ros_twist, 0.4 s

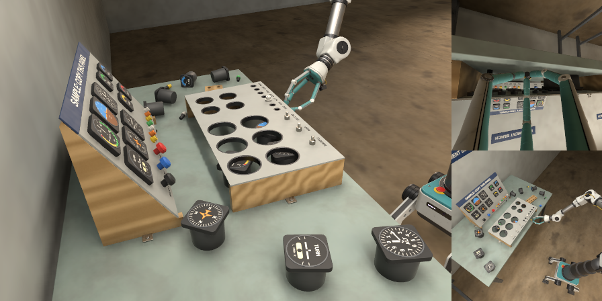R 664 -340 837, 85 13 -51, 12 90 43, 10, tips 0 -12 199, 12 7 199, -7 4 198. Base. Camera 1347 614 1392, -35 -77 -53, -89 45 -8

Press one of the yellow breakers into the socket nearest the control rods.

twist: {linear: {x: -0.075, y: 0.015, z: 0.226}, angular: {x: 0.00, y: 0.00, z: 0.00}}
gripper: {position: 0.000}
thumb: {thumb_x: 0.000, thumb_y: 0.000, thumb_z: 0.000}
index: {index_x: 0.000, index_y: 0.000, index_z: 0.000}
middle: {middle_x: -0.004, middle_y: 0.001, middle_z: 0.000}
cmd_vel: {linear: {x: 0.000, y: 0.000}, angular: {z: 0.000}}
